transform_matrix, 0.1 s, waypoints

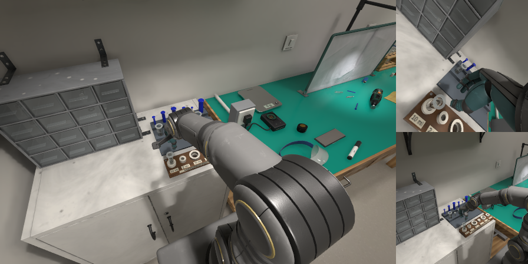R 439 35 103, 0 0 -100, 100 -2 0, 26, tips 13 20 104, 20 58 106, 5 59 106. Base. Head -24 46. Camera 12 126 603, 63 -28 -72, -41 -91 0
matrix: 0.018 1.000 0.002 0.439 1.000 -0.018 0.005 0.035 0.005 0.002 -1.000 0.103; gripper: 0.026; thumb: 0.013 0.020 0.104; index: 0.020 0.058 0.106; middle: 0.005 0.059 0.106
base: 0.000 0.000 0.000
head: -0.420 0.803

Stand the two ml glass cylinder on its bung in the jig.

matrix: 0.018 1.000 0.011 0.515 1.000 -0.018 0.000 -0.025 0.001 0.011 -1.000 0.100; gripper: 0.028; thumb: 0.013 0.019 0.104; index: 0.020 0.059 0.106; middle: 0.005 0.060 0.106
base: 0.001 0.000 0.000
head: -0.411 0.794
